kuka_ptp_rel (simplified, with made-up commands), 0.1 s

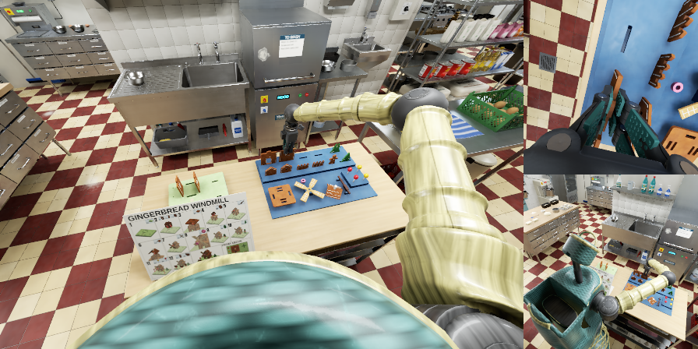R joints 96 30 56 73 105 62 -61, 897 -216 955, 1 0 -100, -99 -16 -1, 6. Torso joints 830. Base. Head -5 50. Camera 127 -7 1674, 64 -5 -77, -8 -100 0

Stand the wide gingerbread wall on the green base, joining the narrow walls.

PTP_REL {A1 0.46, A2 0.17, A3 0.06, A4 0.36, A5 0.09, A6 0.32, A7 0.10}
GRIP(0.3)
